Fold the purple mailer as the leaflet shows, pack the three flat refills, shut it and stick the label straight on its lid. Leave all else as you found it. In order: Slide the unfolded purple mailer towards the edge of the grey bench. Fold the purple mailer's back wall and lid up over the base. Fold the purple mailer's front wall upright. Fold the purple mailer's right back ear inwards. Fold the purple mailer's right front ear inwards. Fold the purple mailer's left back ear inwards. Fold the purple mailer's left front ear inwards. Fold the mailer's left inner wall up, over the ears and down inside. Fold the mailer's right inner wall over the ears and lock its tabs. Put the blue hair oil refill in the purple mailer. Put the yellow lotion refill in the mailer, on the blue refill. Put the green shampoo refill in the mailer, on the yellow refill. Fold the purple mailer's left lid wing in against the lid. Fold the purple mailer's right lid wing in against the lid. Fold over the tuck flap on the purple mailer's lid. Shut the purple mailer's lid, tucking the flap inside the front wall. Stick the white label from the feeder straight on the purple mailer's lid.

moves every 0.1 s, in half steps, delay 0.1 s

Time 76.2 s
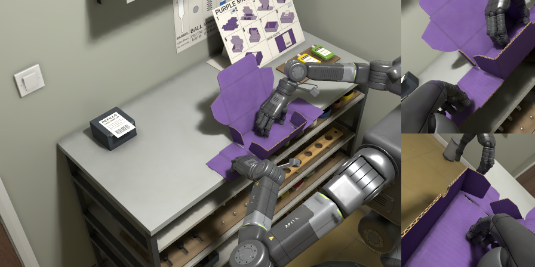C545 R561820581497600502429499429073t514501624i521590625m504589625r487590622l473591609e654779601 L537820517489596525538528412069t515495625i521411626m504411626r487411621l473411609e533771405

L527572476522498509500
L517592494516492506500
L502596513512488505500e550596502
L487582529507486504500
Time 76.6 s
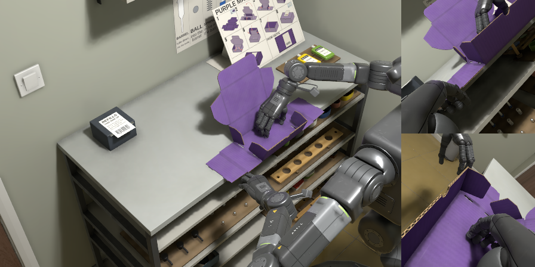C545 R561820581497600502429499429073t514501624i521590625m504589625r487590622l473591609e654779601 L542836513483591539538542418073t515497625i522410626m504409626r487409621l473411609e542782401

L471554544503486503500
L461528551501488501500
L465508544
L480500525500496500500
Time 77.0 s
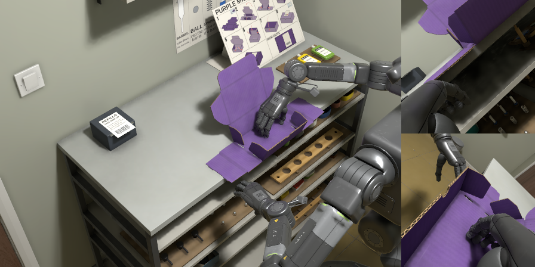C545 R561820581497600502429499429073t514501624i521590625m504589625r487590622l473591609e654779601 L535846521478589540544545423073t515497625i522410626m504409626r487409621l473411609e545795408

L492494509
L497484500499500499500
L496460499496506499500
L496432496493512496500
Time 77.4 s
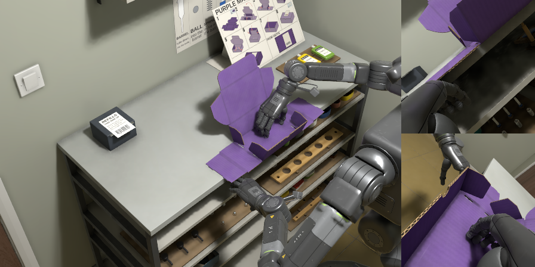C545 R561820581497600502429499429073t514501624i521590625m504589625r487590622l473591609e654779601 L534843522478589539545545423073t515497625i522410626m504409626r487409621l473411609e543792408

L496422496487518493500
L496430496483526492500
L496444499481530494500m500500499
L496452499484534494500
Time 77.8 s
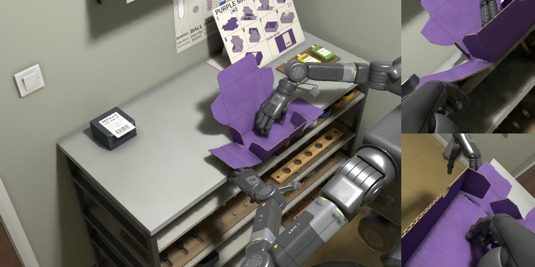C545 R561820581497600502429499429073t514501624i521590625m504589625r487590622l473591609e654779601 L534828520488594532532534412073t515497625i522410626m504410626r487409621l473411609e532775408

L496456502486534495500
L496458502487534496500
L497460506487534496500
L497462509489536498500m500499500
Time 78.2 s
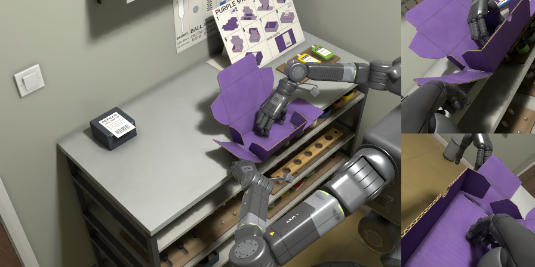C545 R561820581497600502429499429073t514501624i521590625m504589625r487590622l473591609e654779601 L534820519497597525511525404073t515497625i521410626m504410625r487409621l473411609e528764408

L498462511487536499500
L498466514490536499500
L498470517493538499500m500499500
L495472520497538500500
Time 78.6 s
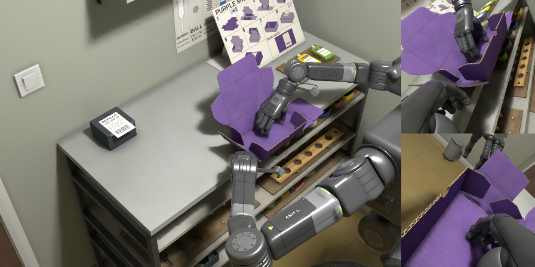C545 R561820581497600502429499429073t514501624i521590625m504589625r487590622l473591609e654779601 L533814521502598518489519402073t515497625i521410626m504410625r487409621l473411609e526763413

L494472521497538500500
L494474524497538500500m500499500
L494474527497538500500e481514550
L496476531497536500500
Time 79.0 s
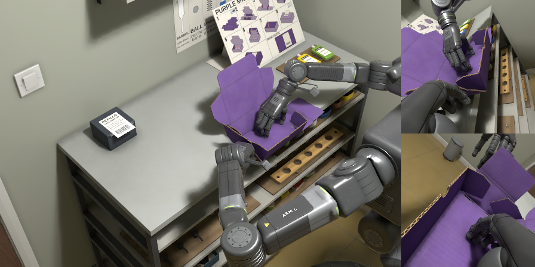C545 R561820581497600502429499429073t514501624i521590625m504589625r487590622l473591609e654779601 L532808524506599515464517408073t515497625i521410626m504409625r487409621l473411609e522766421

L497476535500536500500
L500474541503538500500
L502474545504538498500
L505476548504536496500
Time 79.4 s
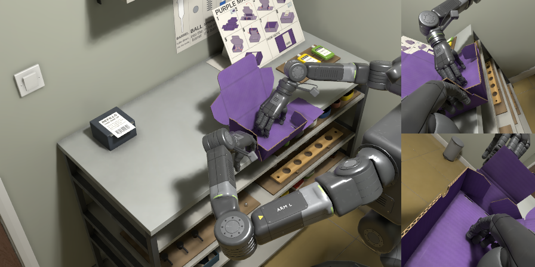C545 R561820581497600502429499429073t514501624i521590625m504589625r487590622l473591609e654779601 L532803532511598514439518423073t515497625i522410626m504409625r487409621l473411609e519770434

L504482539504528496500
L502490524
L500496508500504500500m500498501
hold
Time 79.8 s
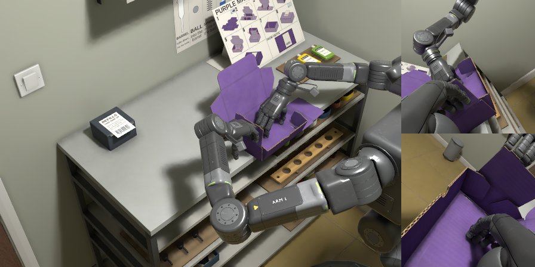C545 R561820581497600502429499429073t515501624i521590625m504589625r487590622l473591609e654779601 L533800537515598515430521432073t515497625i522410626m504409625r487409621l473411609e518771442

hold
L500478511
L502458521499498501500
L510462539m500500499
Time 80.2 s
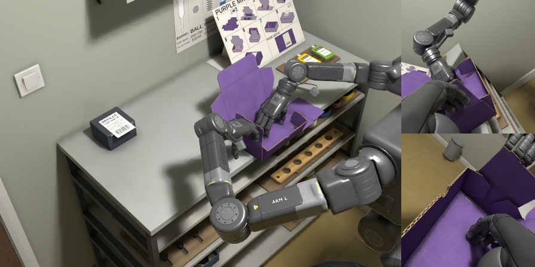C545 R561820581497600502429499429073t515501624i521590625m504589625r487590622l473591609e654779601 L533797538515598514430521432074t515497625i522410626m504408626r487409621l473411609e517770444

L518488552496498502500t500499500
L519506553494498503500t500497500i499502500m500500499
L513512550493498507500t500492500i499504500m500501500
L510518545493498507500t500491500i500505500m500502500e499494543
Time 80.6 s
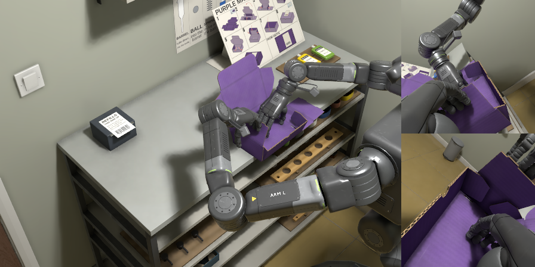C545 R561820581497600502429499429073t515501624i521590625m504589625r487590622l473591609e654779601 L536795548512599511430516430068t515494625i521412626m504410625r487409621l473411609e517770454

L506520541493498507500t500501500i501500500r500502500l499498500
L494514524492496509500i500498500
L485508510490498510500l500499500
L486504503493498507500i499496500
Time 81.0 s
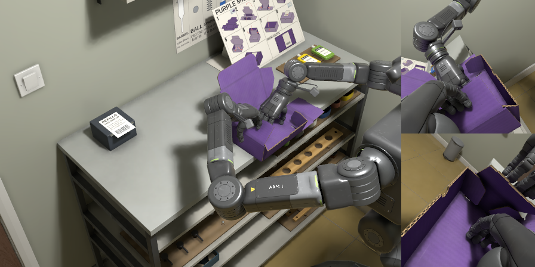C545 R561820581497600502429499429073t515501624i521590625m504589625r487590622l473591609e654779601 L536798552507600507431510429066t515494625i522414626m504412625r487411621l472409609e516768460

R506524503 L494502503
R506488503 Li499496499
R506444503 L499502504499500501500
R509406503499506501500t500501501
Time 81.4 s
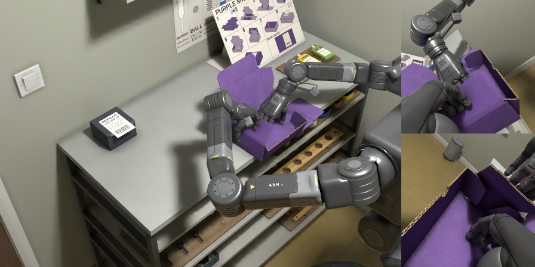C545 R562819581498600501429500429070t515504624i521589625m504589625r487590622l473591609e654777602 L534798552505600505431507428068t515495625i521412625m504412625r487411621l473410609e516768460

R518400498500514503500t500503500i500497500m500497500r500497500l500498500e519454521 Li501500500
R531430496500524503500t500506500m500499500 Li501502500
R539462496500534503500t500511500i500495500m500498500r500495500l500497500 L504496496
R541486497500538503500t501519499i500490500m500495500l499500499
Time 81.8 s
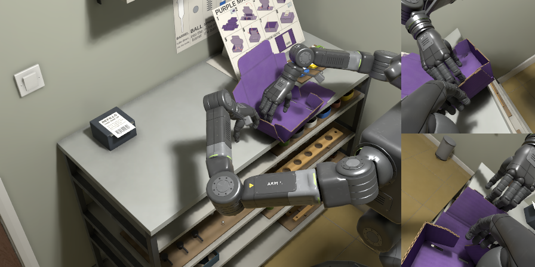C545 R565803581497600502421498438063t515509624i521587625m504588625r487587622l473586610e661771606 L534798553504600504431506428068t515495625i521411625m504412625r487411621l473410609e516768460

R540494498500538503500t500502500i500495500r500496500l499501499 Li500500501
R540498498500538503500i500499500m500495500r500497500l499502499 Li500500501
R541496497500538503500t499495500i500499500m500498500l499505498
R541496497501536501500t499500500i500499500m500501500r500496500l499502498
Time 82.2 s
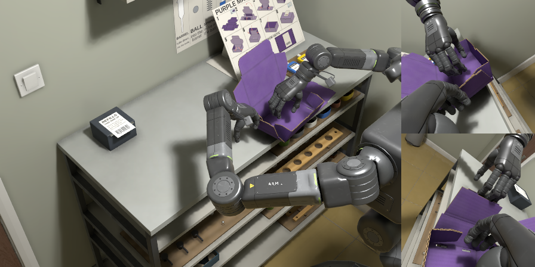C545 R573801581495600503408497462052t515514624i521581625m504582625r487583622l473582611e672771607 L534798553504600504431506428068t515495625i521411626m504412625r487411621l473410609e516768460

R539496496501538501500t500507500i500496500m499500500r500494500l499496498
R539498496500538503500t500501500i500498500m500498500r500498500l499501499
R541496497500538503500t500504500i500495500m500495500r500495500l500501499
R541496497501538501500t500502500l500496500
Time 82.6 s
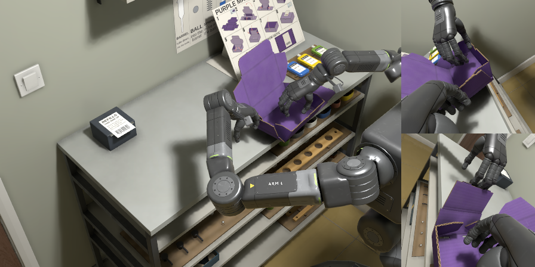C545 R582801580494600505401495491046t515518624i521577625m504580625r487578622l472584609e681771607 L534798553504600504431506428068t515495625i521411626m504412625r487411621l473410609e516768460

R540496498501538501500t500504500i500495500m500495500r500495500l500493500
R538496497503538503500t500503500i500496500m500496500r500496500
R538498497501536501500m500496500l500496500e521498501
R525498496500522503500m500496500l500497500
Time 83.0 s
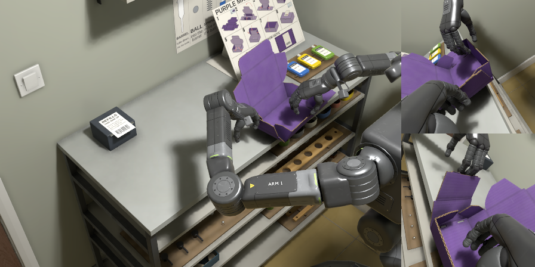C545 R589800580494600508401493514037t515521624i521572625m504575625r488572622l472577609e686771607 L534798553504600504431506428068t515495625i521411626m504412625r487411621l473410609e516768460

R510498498500508500500t500503499i500498500m500499500
Rt500501500i501500500m500499500l500499500
Rt500503500i500499500
R501498499500500500500t501507499i500497499m500498500
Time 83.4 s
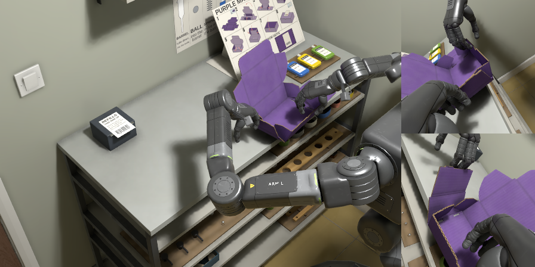C545 R591800580494600508403493521033t515523624i521570625m504573625r488572622l472574609e686771607 L534798553504600504431506428068t515495625i521411626m504412625r487411621l473410609e516768461

Rt500499500i500501500
hold
L504498496
L505498494
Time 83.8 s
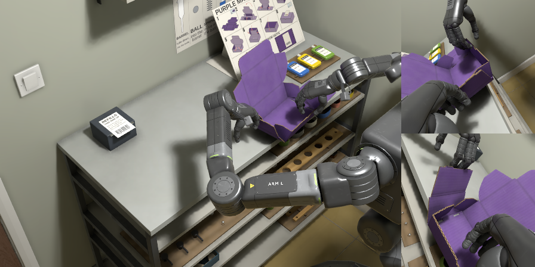C545 R591800580494600508403493521032t515523624i521571625m504571625r488572622l472574609e686771607 L534798553504600504431506428068t515495625i521411626m504412625r487411621l473410609e516768460

hold
hold
hold
R521484501 L504484490500496500500t500497500i500503500m500502500r500503500l500501500
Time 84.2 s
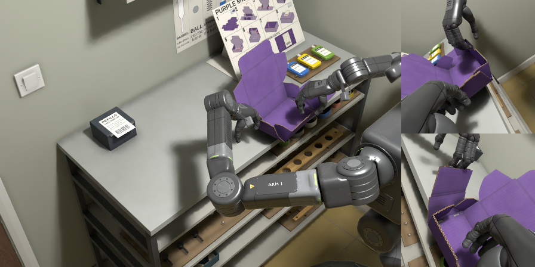C545 R591800580494600508403493521033t515523624i521571625m504571625r488572622l472574609e686771607 L535798552504600504431506428068t515495625i521412626m504412625r487411621l473411609e516768460

R537472501 L508470483500492500500t500496500i500502500r500505500l500504500
R533474500 L515456487500492500500t500500499i500501500r500502500l499500500
L524454501500494500500t500497500i500504500m500505500r500505500l499500499
L535458527499496501500t500496500l499498499
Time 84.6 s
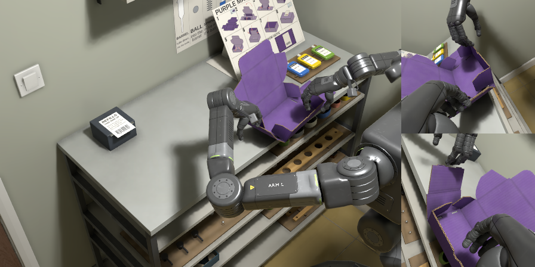C545 R596796580494599508403493521033t515523624i521571625m504571625r488572622l472574609e691768607 L538790551504600505435506425061t515492624i521415626m504416625r487417621l473416611e515765458

L547470549497498503500t500495500i500504500m500505500r500505500l499501499
L562484568t500496500i500505500m500505500r500504500l499503498
L569496578499500501500t500496500m500505500r500505500l499503498
L572504581499500501500t500496500i500505500m500505500r500504500l499491498e522494588
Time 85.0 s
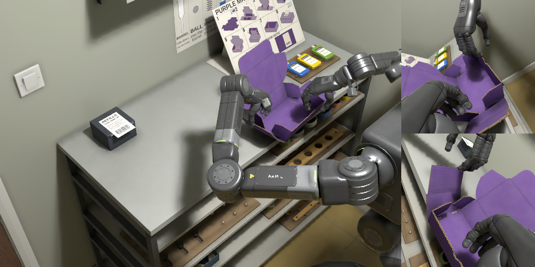C545 R596797581495600508403493521033t515523624i521571625m504571625r488572622l472574609e691768607 L548787563503600503435504424051t515487625i521420626m504422625r487422621l473421610e517764473

L569512578t500496500i500505500m500504500r500504500e526494584
L565524577500502503500t500496500i500505500l500492499
L561540576502502504500t500496500m500502500r500502500
L552560567502502504500t500494499i500504499m500502500
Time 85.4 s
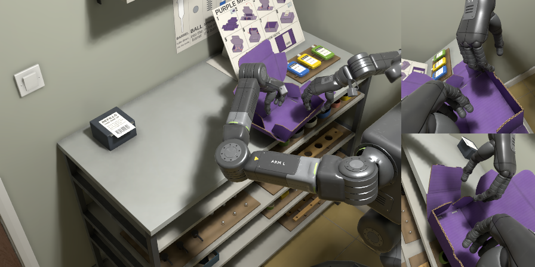C545 R596797581494600508403493521033t515523624i521571625m504571625r488572622l472574609e691768607 L562793579501600502434502425041t515482625i521426626m504426625r487425621l472410609e524764490

L542576555502502504500t501490499i500506499m500504500
L525594532t500499500i500501500m499500500l500505500
L510600510i500498500m500499500l500514501
L500588497e510540490
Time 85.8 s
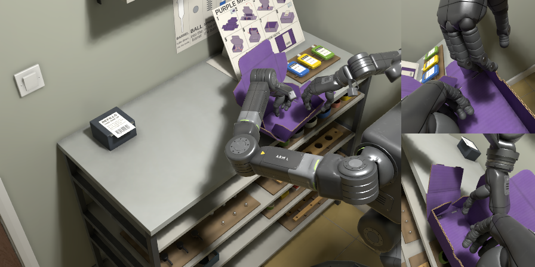C545 R596797581494600508403493521033t515523624i521571625m504571625r488572622l472574609e691768607 L568810588499600501433501425035t515478624i521429625m504427625r487426621l473417610e530772496

L498564496i500498500
L498544496t500501500l500502499
L501534496
L501518499
